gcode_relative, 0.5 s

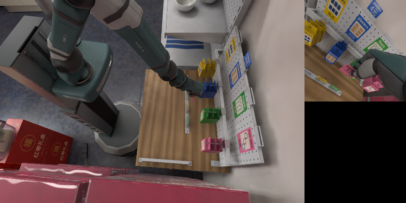R 579 48 286, 6 -2 -100, 99 9 5, 0, tips 15 41 125, 17 54 126, 7 44 65. Base. Camera 512 -317 981, -16 38 -91, 97 22 -7

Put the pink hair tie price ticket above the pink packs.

G91 G1 X34.5 Y-77.4 Z111.3 A-5.0 B-1.5 C-1.5 S0.5
M100 (thumb) 1.2 0.2 -0.4
